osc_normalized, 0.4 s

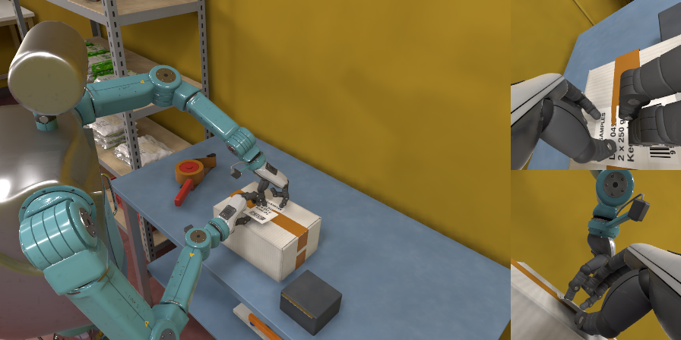R 516 43 929, 74 37 -57, 51 25 82, 37, tips 15 18 123, 21 69 125, 4 70 125. L 598 68 910, -1 0 -100, -87 49 1, 22, tips 15 -21 124, 15 -72 125, 7 -43 74. Base. Camera 156 -831 1707, 32 76 -56, 93 -38 2

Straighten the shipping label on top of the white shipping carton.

[-0.009, -0.008, 0.020, 0.000, 0.000, 0.000, 0.21, 0.006, 0.018, 0.007, 0.000, 0.000, 0.000, 0.000, 0.000, 0.000, 0.002, 0.002, 0.000, 0.000, 0.000, 0.000, 0.51, 0.000, 0.000, 0.000, 0.000, 0.000, 0.000, 0.000, 0.000, 0.000, 0.000, 0.000, 0.000]
